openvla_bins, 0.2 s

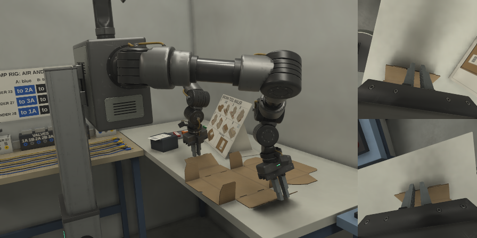R 340 249 1044, 29 95 6, -89 30 -35, 14. L 84 165 1525, 8 89 46, 83 -31 46, 14. Base. Camera 540, -7 -98 -21

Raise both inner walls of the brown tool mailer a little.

117 111 143 130 128 129 33 136 118 107 126 128 127 32 128 128 128
